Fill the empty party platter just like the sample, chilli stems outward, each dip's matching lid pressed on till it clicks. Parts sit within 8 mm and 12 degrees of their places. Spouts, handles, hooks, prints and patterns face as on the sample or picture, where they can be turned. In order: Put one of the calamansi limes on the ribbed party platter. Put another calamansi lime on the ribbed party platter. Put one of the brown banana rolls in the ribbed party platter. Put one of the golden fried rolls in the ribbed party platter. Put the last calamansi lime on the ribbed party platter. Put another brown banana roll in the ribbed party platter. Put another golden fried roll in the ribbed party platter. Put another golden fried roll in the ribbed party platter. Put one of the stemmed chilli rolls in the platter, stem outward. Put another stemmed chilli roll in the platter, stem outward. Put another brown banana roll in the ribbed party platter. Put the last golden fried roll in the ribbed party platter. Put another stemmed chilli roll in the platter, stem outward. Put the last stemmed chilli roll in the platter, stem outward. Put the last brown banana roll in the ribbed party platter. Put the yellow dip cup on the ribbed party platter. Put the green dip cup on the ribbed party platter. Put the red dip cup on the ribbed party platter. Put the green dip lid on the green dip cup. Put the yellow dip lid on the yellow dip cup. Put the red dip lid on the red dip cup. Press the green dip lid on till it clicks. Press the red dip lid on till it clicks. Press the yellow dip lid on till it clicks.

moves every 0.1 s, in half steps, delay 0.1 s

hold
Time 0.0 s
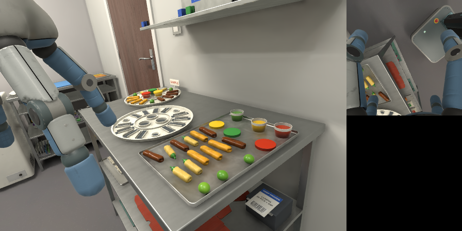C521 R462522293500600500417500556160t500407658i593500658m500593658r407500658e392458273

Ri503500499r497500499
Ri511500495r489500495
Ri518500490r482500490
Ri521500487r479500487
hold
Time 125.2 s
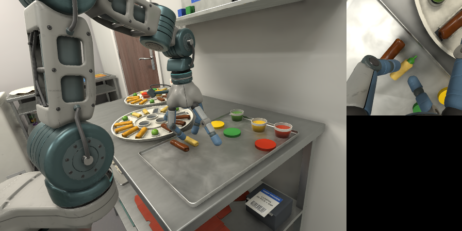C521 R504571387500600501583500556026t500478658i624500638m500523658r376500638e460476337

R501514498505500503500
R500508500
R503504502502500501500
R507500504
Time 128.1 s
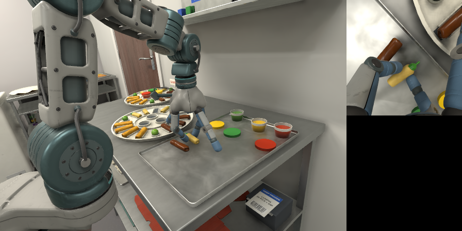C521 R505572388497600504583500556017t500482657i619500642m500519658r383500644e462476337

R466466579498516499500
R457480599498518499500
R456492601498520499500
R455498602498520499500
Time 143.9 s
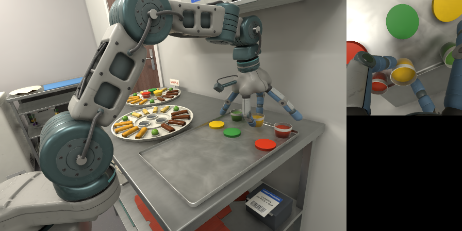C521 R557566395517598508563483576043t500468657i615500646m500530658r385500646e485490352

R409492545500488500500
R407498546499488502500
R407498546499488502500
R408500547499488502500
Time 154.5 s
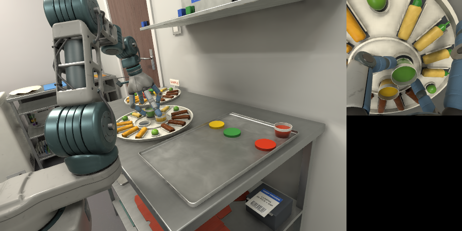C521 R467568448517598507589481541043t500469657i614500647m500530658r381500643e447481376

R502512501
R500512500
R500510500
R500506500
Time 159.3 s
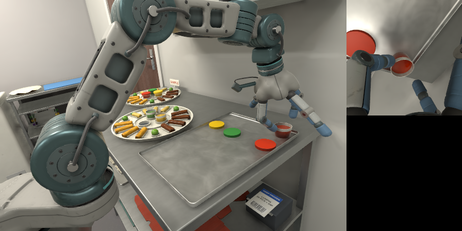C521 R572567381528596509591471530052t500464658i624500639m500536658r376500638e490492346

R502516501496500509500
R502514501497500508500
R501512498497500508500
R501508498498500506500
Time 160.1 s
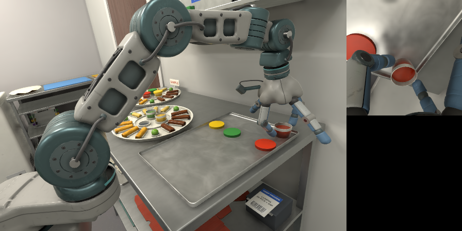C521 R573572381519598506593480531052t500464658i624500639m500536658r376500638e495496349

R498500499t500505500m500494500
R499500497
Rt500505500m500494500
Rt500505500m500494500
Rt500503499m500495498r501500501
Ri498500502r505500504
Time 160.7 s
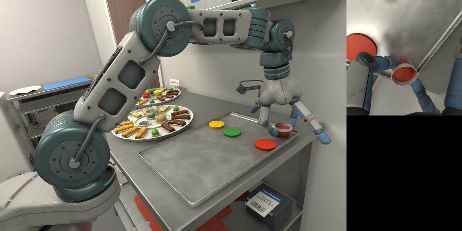C521 R573572380519598506593480531043t500469658i624500639m500531659r376500638e495496349

Ri496500503m500495497r506500505
Ri496500504r506500505
Ri496500503
R498498499i495500504m500496499r504500503
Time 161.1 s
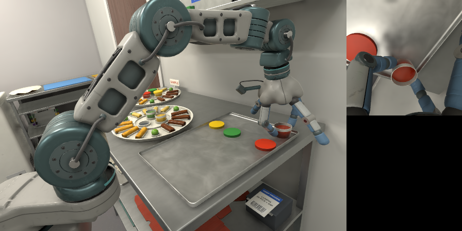C521 R573572380519598506593480531042t500469658i620500642m500530657r382500643e495496349

R492486494i496500503r504500503
R478472490500504500500i496500503
R442472485499514502500
R406478490499522502500e428444471
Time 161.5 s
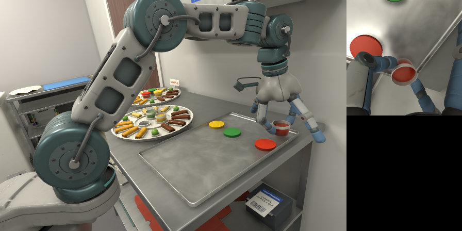C521 R569568379519598505594480529042t500469658i615500645m500530658r385500646e493494347

R386482512500526500500
R382480536500528500500
R384482557499528502500
R386482565499528502500
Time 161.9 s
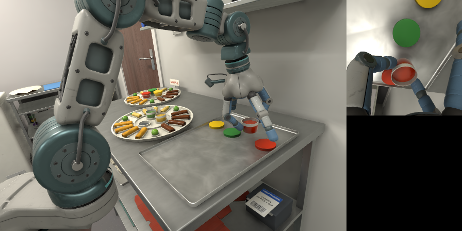C521 R543564385520598501598480508042t500469658i614500646m500530658r386500646e473481344

R388482567499528502500
R386484568499526502500
R388486567499526502500
R389488565501528503500
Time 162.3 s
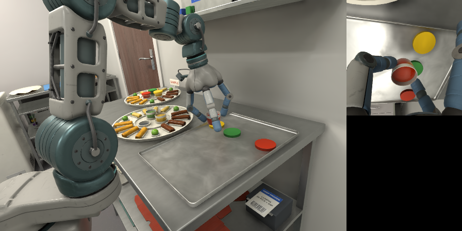C521 R522561397520598498598480491042t500469658i614500646m500530658r386500646e463478347

R388494567501528503500
R386496565499528502500
R386498565499528502500
R389500565500526500500
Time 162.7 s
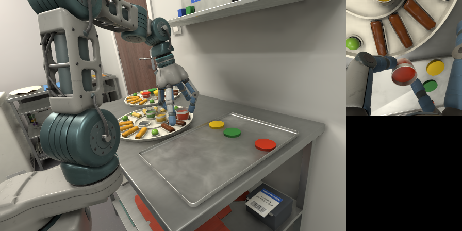C521 R498559410518598494594481471042t500469658i614500646m500530658r386500646e455476353

R389502565500526500500
R389502565499528502500e475508551
R391512564499526502500
R402524557500524500500
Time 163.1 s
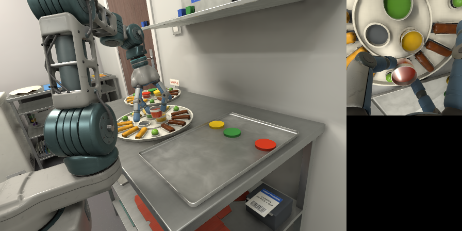C521 R474560424517598490586480452042t500469658i614500646m500530658r386500646e449476363

R430534540502516501500
R462538520502510501500
R488526507
hold
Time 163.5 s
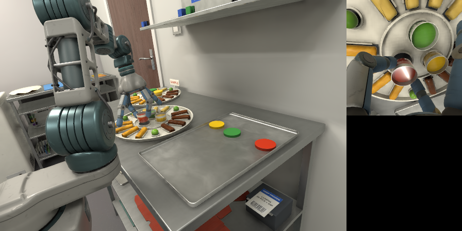C521 R461567431516598488580480443042t500469658i614500646m500530658r386500646e444478372

hold
R503500499
hold
R503506499
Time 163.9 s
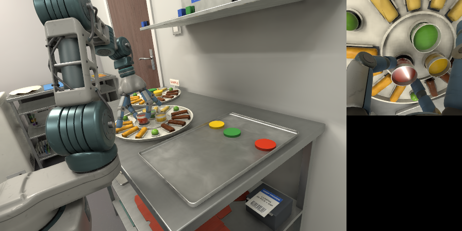C521 R461567432516598489580481443042t500469658i614500646m500530658r386500646e445478373

R506510499
R504512501
R502512501
R500510500
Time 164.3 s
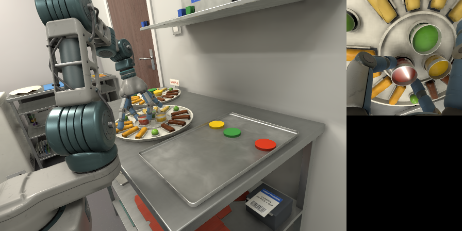C521 R462570432516598489580481443042t500469658i614500646m500530658r386500646e445479374

R500506500
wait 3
Rt500502499m500498499
Rt500499500m500499500
R501498498t500498500m500502500
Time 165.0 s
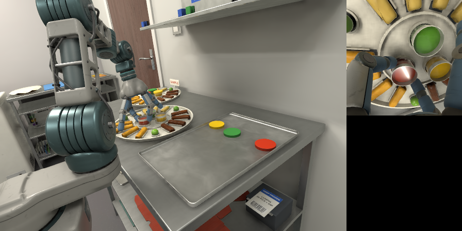C521 R462571432516598489580481443043t500469658i614500646m500531658r386500646e445479374

R501494498t500496500m500504500
R500476500t500492500i503500498m500509500r497500498
R504456498t500494500i506500495m500507500r494500495
R531448482501498503500i507500494r492500494
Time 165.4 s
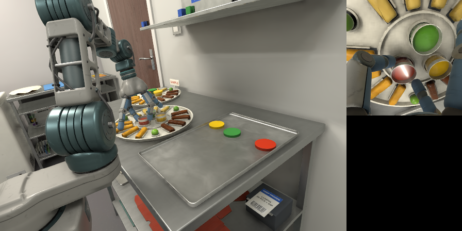C521 R462567432516598489580481443054t500463658i616500645m500536658r385500645e445478372

R562452465502496504500i506500495r493500495
R587472453504496505500i504500496r495500496
R596492451504494505500i503500498
R602504448503494507500
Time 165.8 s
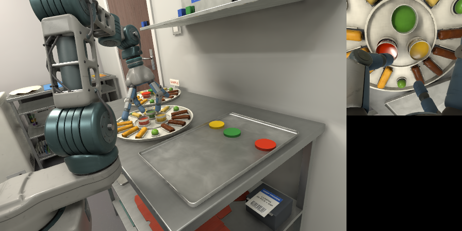C521 R476559424513599492582485445059t500461658i622500639m500539658r377500639e450477363

R603508447503494507500i501500499
R602510448504496505500
R601510450504496505500
R601514450504494505500
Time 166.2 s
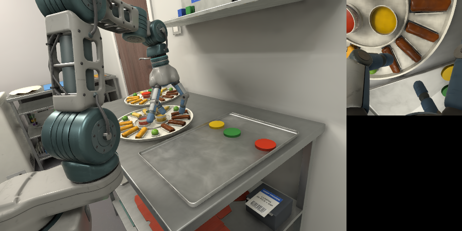C521 R494561415509599494585489448059t500461658i624500638m500539658r376500639e456477358

R601518450506494506500
R601522450506494506500
R601524450504494505500e559522487
R598528451504496505500e564528488
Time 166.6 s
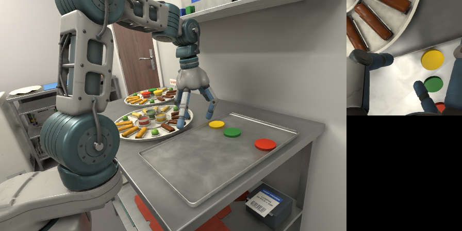C521 R519565403504600497588496452059t500461658i624500638m500539658r376500639e470481354

R595528453504496505500
R576524462503496502500
R554516474502496501500
R528508487502498501500
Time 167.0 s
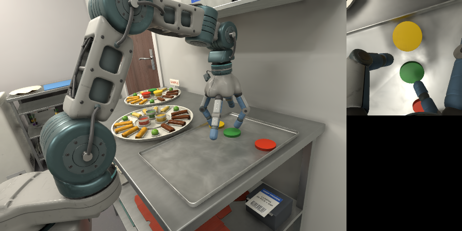C521 R535570395500600499589499455059t500461658i624500638m500539658r376500639e479486353

hold
R500500500
hold
R500502500
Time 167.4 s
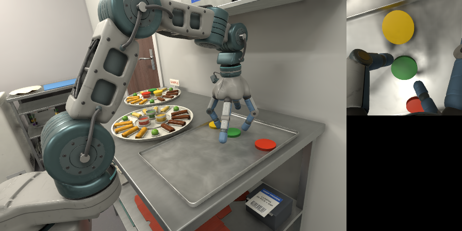C521 R539571393500600500590500456059t500461658i624500638m500539658r376500639e482487353

R500510500
R500518500
R500518500
R500514500
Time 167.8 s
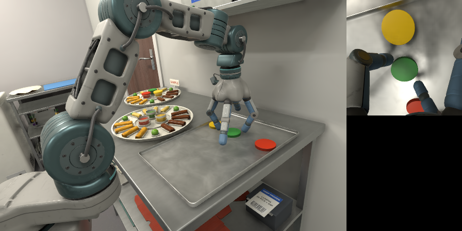C521 R539574393500600500590500456059t500461658i624500638m500539658r376500639e482488353

hold
hold
hold
R499502502t500506500m500495500
R501502503
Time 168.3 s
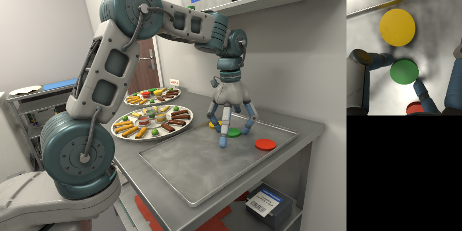C521 R539575393500600500590500456059t500461658i624500638m500539658r376500639e483488353

Rm500495500
Rt500506500m500495500
Rt500502499m500497499
Rt500502499i498500502r502500501
Ri497500503r502500502
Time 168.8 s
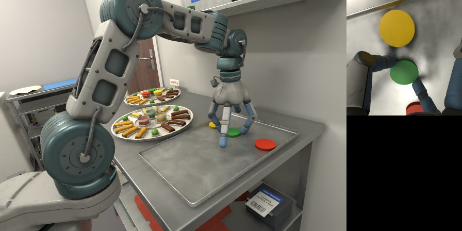C521 R539575393500600500590500456050t500467658i624500638m500535658r376500639e483488354

Rr503500503
Ri498500502r505500504
R498500499r503500503
R492488494
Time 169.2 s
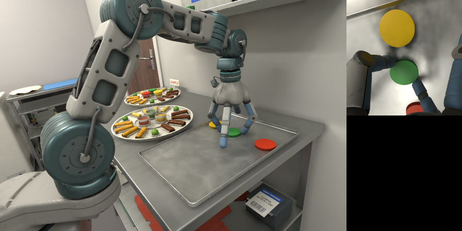C521 R539575393500600500590500456050t500467657i621500641m500535657r379500641e483488354

R479474488500498500500i499500501r502500501
R450470485500494500500m500496499r500500499
R421476492500490500500
R412478520500488500500r501500501
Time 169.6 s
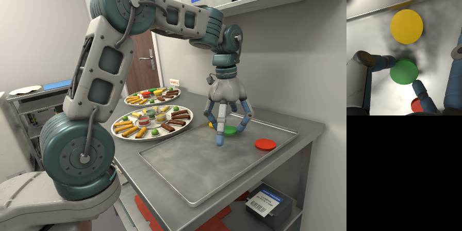C521 R531570391500600500591500458050t500467657i620500642m500535657r382500643e475482349

R414476548499490502500
R421476567499490502500
R424478574499488502500
R425480575500488500500
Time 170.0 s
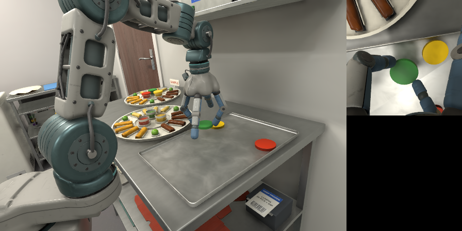C521 R514566401500600500594500466049t500467657i620500642m500535657r383500644e466479352

R427482576500488500500
R424486577499488502500e483502532
R426488578501488503500
R427494576502488501500
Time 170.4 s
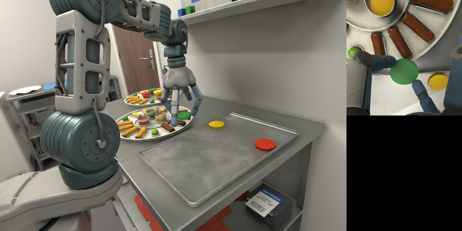C521 R498562418500600499597500474049t500467657i620500642m500535657r383500644e461479359

R426496578500488500500
R424498577500488500500
R425502575502488501500
R426504573502488501500
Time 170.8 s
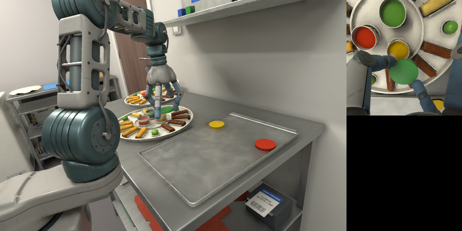C521 R482561434500600500599500483049t500467657i620500642m500535657r383500644e457480370

R430508571500488500500
R448514556500492500500
R465518537502494501500
R484514516
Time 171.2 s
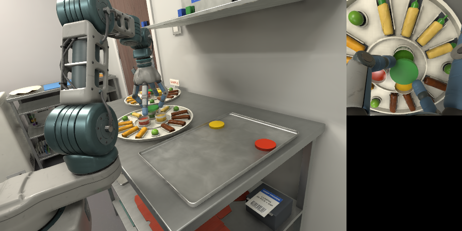C521 R469564447500600499599500490049t500467657i620500642m500535657r383500644e453482380

hold
hold
hold
hold
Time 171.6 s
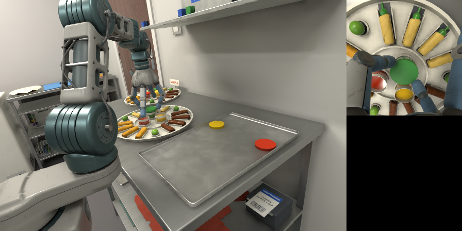C521 R468565448500600500600500491049t500467657i620500642m500535657r383500644e453483380

R501502498
R501506498
R500508500
R500508500
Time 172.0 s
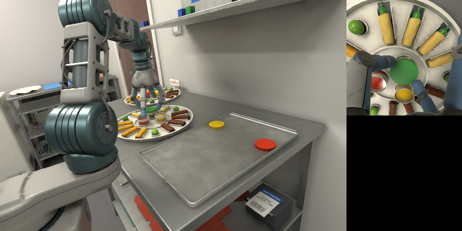C521 R468566448500600500600500491049t500467657i620500642m500535657r383500644e453483380

R500506500
R500504500
hold
hold
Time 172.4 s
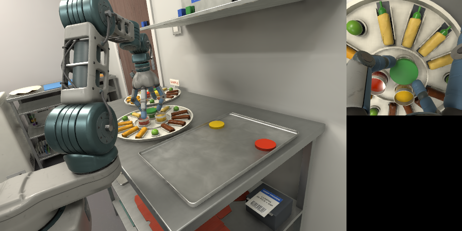C521 R468567449500600500600500491050t500467657i620500642m500535657r383500644e453483380

hold
Rt500501500m500498500
Rt500499500m500499500
R501498498t500498500m500502500
R501494498t500496500m500504500
R501480498
R505464496t500497500i502500499r497500498
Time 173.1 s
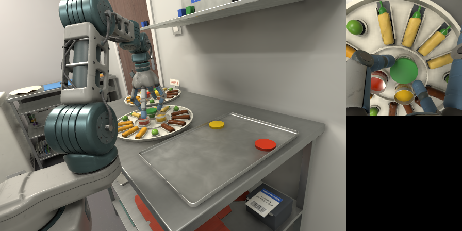C521 R468565448500600500600500491056t500463658i620500642m500538658r383500644e453482380

R528462476498494499500t500498500i503500497r495500496
R555470450498488499500r494500495
R572484435500486500500i503500497
R577494432500486500500r497500497
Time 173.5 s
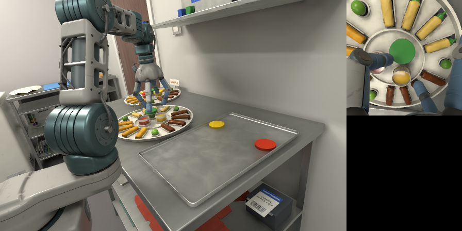C521 R478559440500600500600500498059t500461658i623500639m500539658r378500640e456480372

R578500434500484500500
R579504433500484500500
R579510433500486500500r499500499
R576516433498486499500e530506462
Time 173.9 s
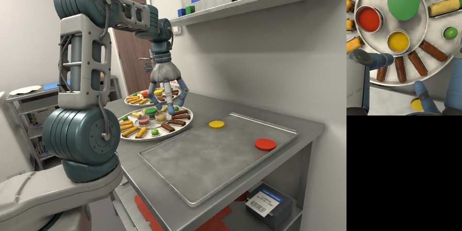C521 R494560425500600501600500509059t500461658i624500638m500539658r376500639e461479363

R575524435498486499500
R575528435500486500500
R576532441500484500500
R579532447500484500500
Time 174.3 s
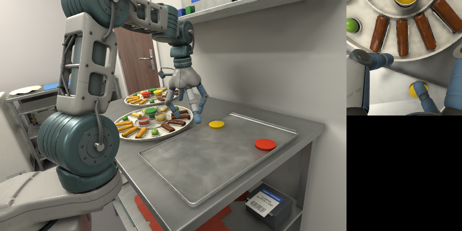C521 R508565413500600500598500519059t500461658i624500638m500539658r376500638e466481358

R583530467500486500500
R584524489501488498500
R568516510499490497500
R547508520499492497500
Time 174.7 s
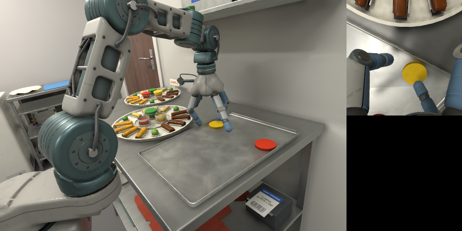C521 R527571408500600500595500530059t500461658i624500638m500539658r376500638e477487359

R522502517
R507500507
R499498502500500500500
R499500502
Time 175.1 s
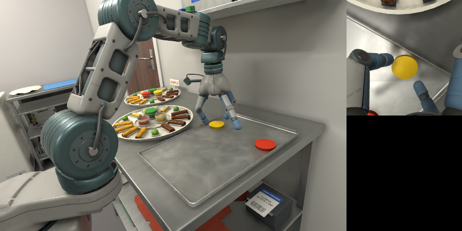C521 R530571410500600500595500532059t500461658i624500638m500539658r376500638e479489362

hold
hold
R499508502
R501518503
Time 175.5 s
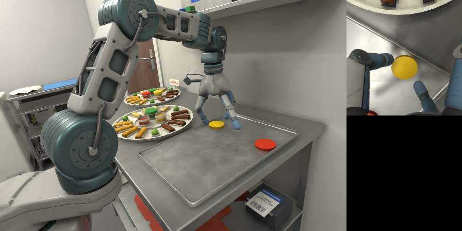C521 R530572410500600500595500532059t500461658i624500638m500539658r376500638e480489362

R501522503
R500516500
R500508500
hold
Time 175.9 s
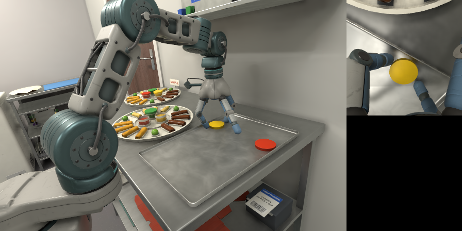C521 R530575411500600500595500532059t500461658i624500638m500539658r376500638e480490363

hold
Rt500505500m500495500
R499502502
Rt500505500m500495500
Rt500505500m500495500
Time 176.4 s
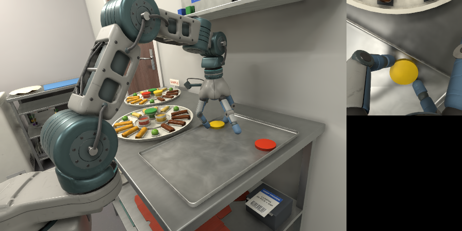C521 R530575411500600500595500532051t500466658i624500638m500535658r376500638e480490363

Rt500502499m500498499
Ri499500501m500497499r503500503
Ri498500502r504500504
Ri497500503
hold
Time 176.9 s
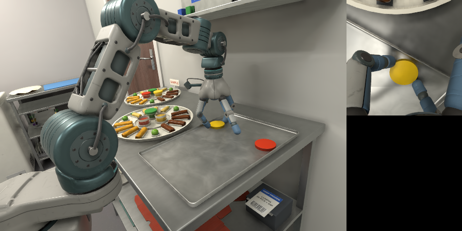C521 R530575411500600500595500532050t500466657i623500639m500535657r379500641e480490363

R498498499
R490486493500496500500
R479474488500492500500
R449470483500484500500
R422474483500476500500
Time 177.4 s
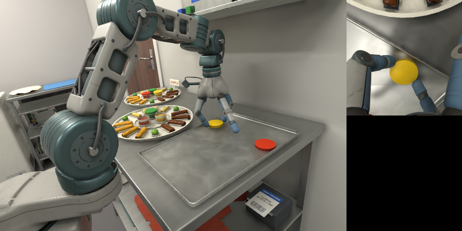C521 R527572409500600500593500536050t500466657i621500641m500535657r380500642e476486359

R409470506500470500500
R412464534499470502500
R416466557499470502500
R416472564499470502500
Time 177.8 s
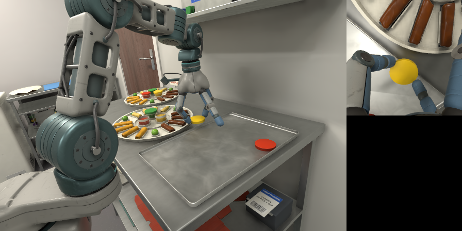C521 R508565413501600500584499554050t500466657i621500641m500535657r380500642e466480357

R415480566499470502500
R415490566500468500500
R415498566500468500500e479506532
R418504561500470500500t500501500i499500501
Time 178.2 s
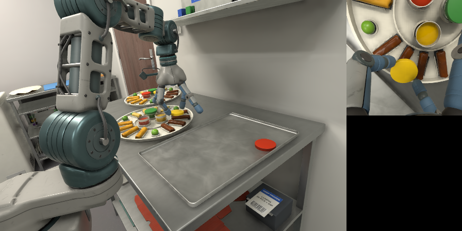C521 R490561426501600500569499572048t500467657i621500641m500533657r380500642e460480363

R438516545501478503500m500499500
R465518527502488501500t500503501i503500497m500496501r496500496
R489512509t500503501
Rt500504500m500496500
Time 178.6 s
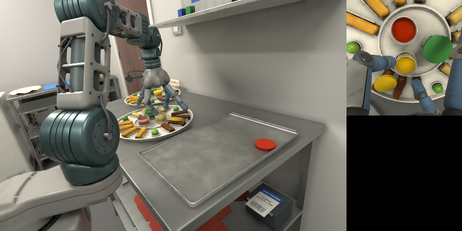C521 R479564435501600500559500581044t500469657i621500641m500531657r378500640e458481368

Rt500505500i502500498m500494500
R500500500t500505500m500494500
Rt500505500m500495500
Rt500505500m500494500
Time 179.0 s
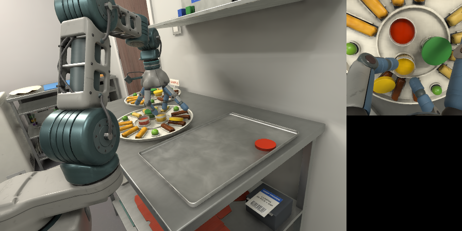C521 R479564435500600500559499581032t500474658i624500638m500525658r376500638e458481368

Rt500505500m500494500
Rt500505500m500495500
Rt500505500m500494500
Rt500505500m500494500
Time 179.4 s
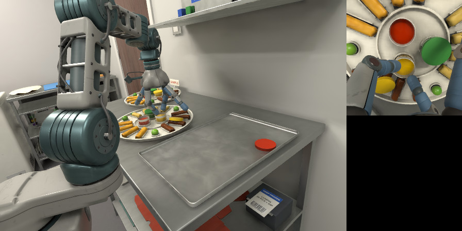C521 R479564435500600500559499581021t500479658i624500638m500520658r376500638e458481368

Rt500505500m500494500
Rt500498500m500503500
R504498498497504501500t500484500m500518500
R508496496497510501500t500481500m500526500
